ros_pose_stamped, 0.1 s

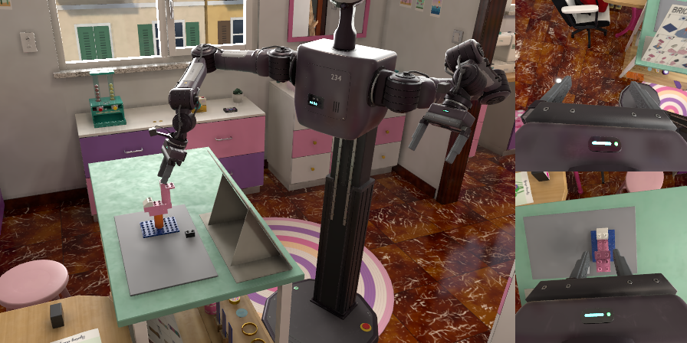R 514 -374 211, 36 -19 -91, -48 -88 0, 44. L 258 419 465, 55 -11 -82, -33 -94 -10, 110. Base. Camera 1404 782 961, -69 -57 -45, -64 76 2
right_pose: {position: {x: 0.5139, y: -0.3736, z: 0.2109}, orientation: {x: 0.948, y: -0.241, z: 0.204, w: 0.050}}
right_gripper: {position: 0.0438}
left_pose: {position: {x: 0.2582, y: 0.4186, z: 0.4653}, orientation: {x: 0.939, y: -0.176, z: 0.296, w: 0.002}}
left_gripper: {position: 0.1100}
base: {forward: 0.0000, left: 0.0000, turn_left: 0.000}

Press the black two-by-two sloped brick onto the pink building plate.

right_pose: {position: {x: 0.5129, y: -0.3579, z: 0.2297}, orientation: {x: 0.965, y: -0.179, z: 0.186, w: 0.033}}
right_gripper: {position: 0.0498}
left_pose: {position: {x: 0.2573, y: 0.4186, z: 0.4651}, orientation: {x: 0.939, y: -0.176, z: 0.296, w: 0.001}}
base: {forward: 0.0000, left: 0.0001, turn_left: 0.000}
